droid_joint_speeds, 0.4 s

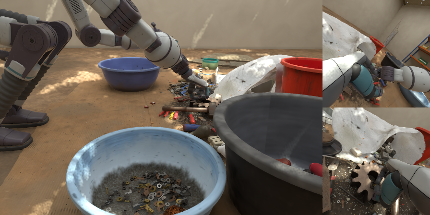R joints 92 -14 -81 28 4 -46 84, 891 217 52, 5 1 -100, 99 -11 4, 0, tips 24 47 132, 27 72 135, 9 54 92. L joints 59 21 23 71 87 -95 -14, 728 372 297, -26 -89 -37, -96 28 0, 30, tips 21 -23 153, 22 -93 155, 9 -54 93. Torso joints 10. Camera 548 -975 512, 10 92 -38, 99 -10 2

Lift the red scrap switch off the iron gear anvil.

[0.07, 0.30, -0.15, 0.64, 0.15, -0.26, -0.04, 1.00, 0.002, 0.017, -0.008, 0.002, -0.017, -0.009, 0.000, 0.000, -0.014, 0.00, 0.00, 0.00, 0.00, 0.00, 0.00, 0.00, 0.75, 0.000, 0.000, 0.000, 0.000, 0.000, 0.000, 0.000, 0.000, 0.000, 0.002]
